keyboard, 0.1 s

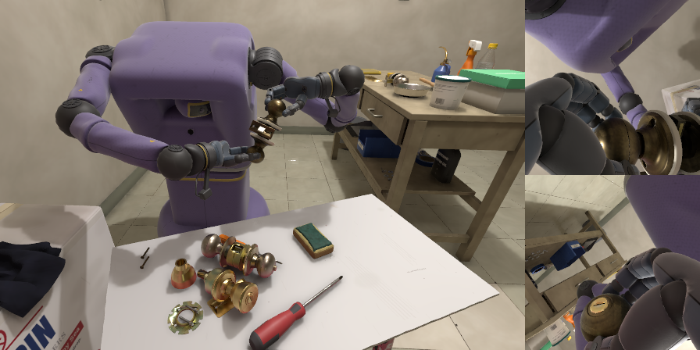R -20 281 614, 98 -6 17, -14 28 95, 40, tips 17 12 106, 26 67 106, 7 67 106. L 41 174 661, -64 38 -67, 76 22 -61, 39, tips 17 -13 106, 26 -68 107, 7 -68 107. Camera 461, 1 48 87, 100 -1 0

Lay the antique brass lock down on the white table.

R> x15 L> x15
